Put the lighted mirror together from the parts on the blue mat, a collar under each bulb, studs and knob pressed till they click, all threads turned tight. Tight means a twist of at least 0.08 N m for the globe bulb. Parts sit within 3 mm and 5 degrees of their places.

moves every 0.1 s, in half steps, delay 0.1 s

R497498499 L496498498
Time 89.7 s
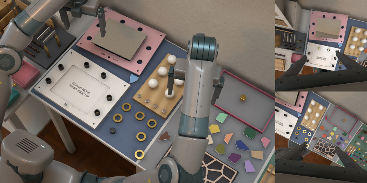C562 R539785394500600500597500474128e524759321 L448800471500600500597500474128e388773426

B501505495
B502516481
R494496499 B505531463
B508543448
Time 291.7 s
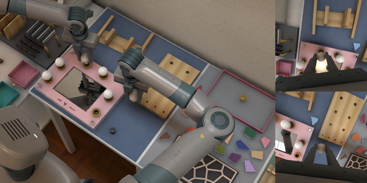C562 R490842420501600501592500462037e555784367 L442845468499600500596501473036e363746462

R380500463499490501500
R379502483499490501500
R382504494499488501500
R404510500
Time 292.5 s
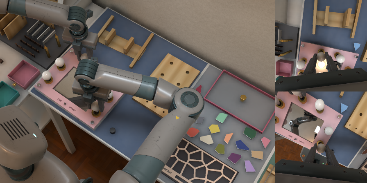C562 R455845413500600500596500472037e534788385 L442845468499600500596501473036e363746462

hold
hold
L500498500
R499500499 L501500501
R499502499
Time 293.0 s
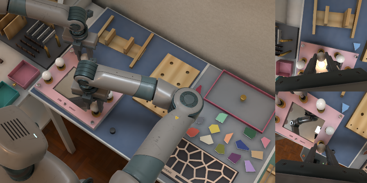C562 R454845413500600500596500473037e534788385 L442845469500600500596501473036e363746462

hold
R500502497 L501500499
R500504497 L500504497
R500508497 L500506497
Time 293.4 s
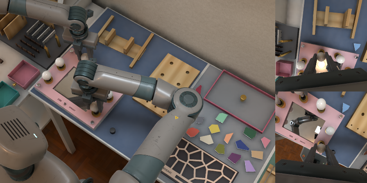C562 R454846413500600500596500473037e534788385 L442846469499600500596501473036e364746462

R501510499 L500508497
R501510499 L500508497
R501510499 L501510499
R500508497 L501508499
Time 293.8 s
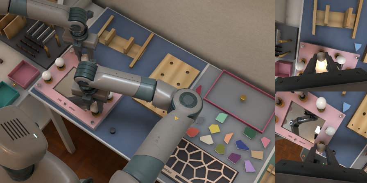C562 R454848413500600500596500473037e534790385 L442848469499600500596501473036e364747462

hold
R500498497 L500496497
hold
hold
hold
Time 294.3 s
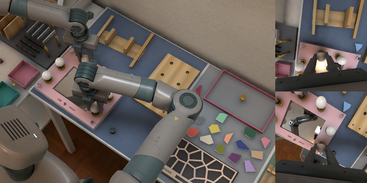C562 R454848413500600500596500472037e534790385 L442849469499600500596500473036e364748462

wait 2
R500500497500514500500 L501498499500548500500
R500502497500528500500 L501500499500594500500
R500502497500536500500 L501500499500626500500e496518504
R500502497500538500500 L500500497500632500500
